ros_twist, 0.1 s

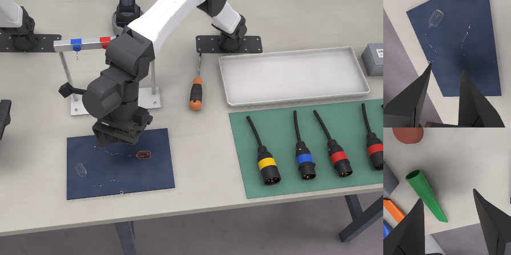R 397 -294 921, 5 1 -100, 3 100 1, 75. L 440 -30 913, 28 -9 -96, -87 41 -29, 45. Camera 939 106 1793, -51 6 -86, 4 100 5

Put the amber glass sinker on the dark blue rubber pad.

right_twist: {linear: {x: 0.000, y: 0.000, z: 0.000}, angular: {x: 0.00, y: 0.00, z: 0.00}}
right_gripper: {position: 0.075}
left_twist: {linear: {x: 0.019, y: 0.043, z: 0.030}, angular: {x: -0.19, y: 0.17, z: 0.05}}
left_gripper: {position: 0.045}
